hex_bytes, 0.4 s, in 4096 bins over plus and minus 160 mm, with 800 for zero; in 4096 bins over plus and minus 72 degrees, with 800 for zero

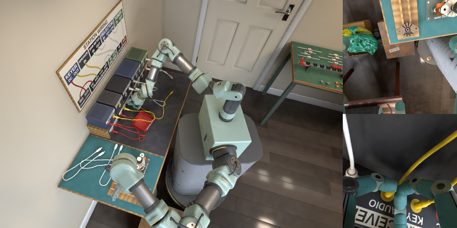R -211 1166 855, -47 87 15, -32 -1 -95, 1, tips 0 -13 133, 2 2 133, -8 6 132. L -118 880 220, 0 100 0, -6 0 100, 142, tips 0 82 147, 71 -41 147, -71 -41 147. Base. Camera 1190, 4 83 56, 100 -5 0

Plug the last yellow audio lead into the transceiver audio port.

7A380182B800800800FFF80081B7E97DB7EC7DA8207E97E37FE7FC8018008008000008008008008008008008008008007FC8017FF
